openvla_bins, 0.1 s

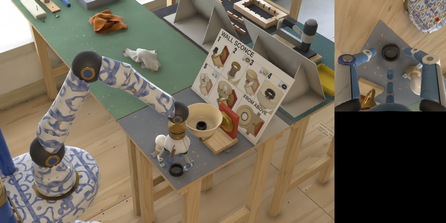R 35 186 1576, 1 73 68, -70 -49 53, 71, tips 0 -44 146, 37 22 147, -38 22 147. Base. Camera 1266, 0 -73 -69

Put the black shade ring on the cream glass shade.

127 131 132 128 128 128 116 128 132 128 124 125 128 131 125 128 128 128 128
